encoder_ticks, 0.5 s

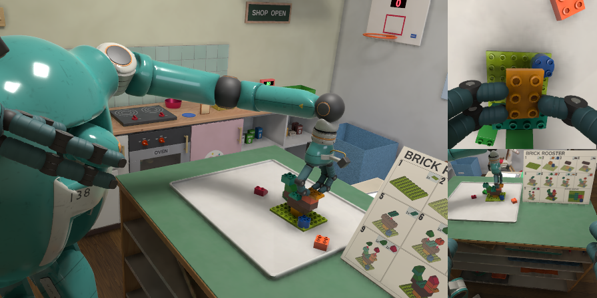R joints 31 62 50 128 -63 94 -94, 338 -285 412, 48 75 -46, 85 -53 2, 126, tips 0 -75 146, 12 74 147, -12 74 147. L joints 70 58 -42 70 -102 96 -102, 566 348 90, -4 -7 -100, -56 -82 8, 25, tips 0 22 129, 12 -20 130, -12 -20 129. Torso joints 453. Base. Camera 614 -641 591, -27 89 -38, 95 31 6
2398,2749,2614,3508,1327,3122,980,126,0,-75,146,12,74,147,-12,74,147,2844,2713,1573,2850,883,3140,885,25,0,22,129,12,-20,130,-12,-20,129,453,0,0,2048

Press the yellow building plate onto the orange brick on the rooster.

2400,2750,2610,3508,1325,3120,980,126,0,-75,146,12,74,147,-12,74,147,2831,2699,1592,2772,939,3139,816,10,0,11,124,12,-13,127,-12,-12,127,453,0,0,2048
